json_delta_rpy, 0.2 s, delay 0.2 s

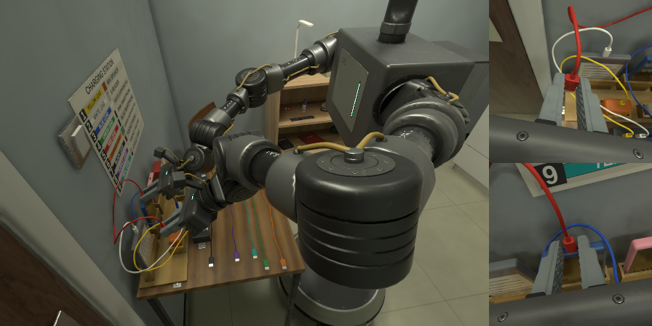R 737 170 187, 85 15 -50, 17 -99 0, 18. L 603 350 268, 79 10 -61, 4 -99 -11, 15. Base. Camera 405 686 728, 4 -77 -63, -100 -2 -4

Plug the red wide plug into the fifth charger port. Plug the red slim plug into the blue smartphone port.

{"right": {"position": {"x": -19.4, "y": -12.4, "z": 12.2}, "rotation": {"roll": -5.2, "pitch": 1.7, "yaw": 3.5}}, "left": {"grip": 0.00}}
